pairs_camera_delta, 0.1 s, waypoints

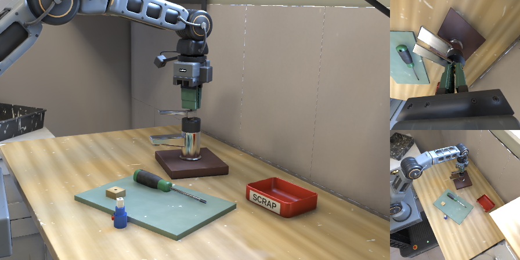R -9 -65 1185, -2 97 25, 44 -22 87, 7. Camera 1244, 2 -97 -25

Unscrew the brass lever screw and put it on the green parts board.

position x=+0 y=+1 z=+0 rotation rx=+0.6 ry=-26.1 rz=-6.6 grip=-7
